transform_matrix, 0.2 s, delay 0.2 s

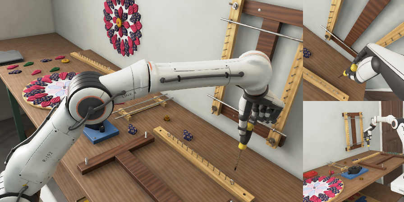R 744 -253 998, -1 1 -100, 100 7 0, 13, tips 23 42 177, 22 89 178, 10 63 90, -14 61 80, -31 59 73. Base. Camera -7 -596 1524, 58 64 -50, 76 -64 5
matrix: -0.065 0.998 -0.005 0.744 0.998 0.065 0.009 -0.253 0.009 -0.005 -1.000 0.998; gripper: 0.013; thumb: 0.023 0.042 0.177; index: 0.022 0.089 0.178; middle: 0.010 0.063 0.090; ring: -0.014 0.061 0.080; little: -0.031 0.059 0.073
base: 0.000 0.000 0.000

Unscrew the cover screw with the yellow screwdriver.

matrix: -0.073 0.997 0.003 0.723 0.997 0.073 0.005 -0.216 0.005 0.003 -1.000 1.030; gripper: 0.000; thumb: 0.025 0.063 0.170; index: 0.025 0.068 0.172; middle: 0.009 0.064 0.089; little: -0.030 0.059 0.073
